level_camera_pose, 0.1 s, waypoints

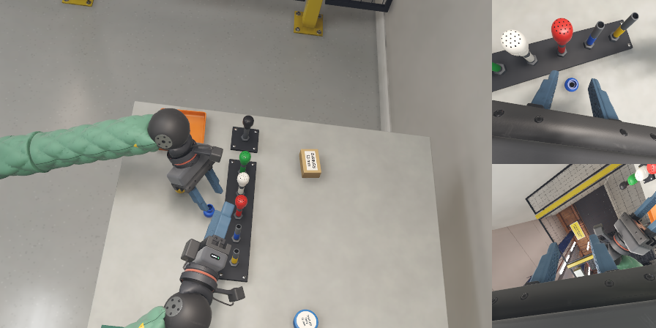R 67 1086 548, 28 -7 96, -27 95 15, 46. L 49 1274 683, 47 82 -32, -56 0 -83, 46. Camera 1350, 9 85 52, 99 -10 0
R517771387528493596473595515046 L512818421547582468444500417046

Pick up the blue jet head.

R517772387529493596474595515046 L511820421549582472451500413046
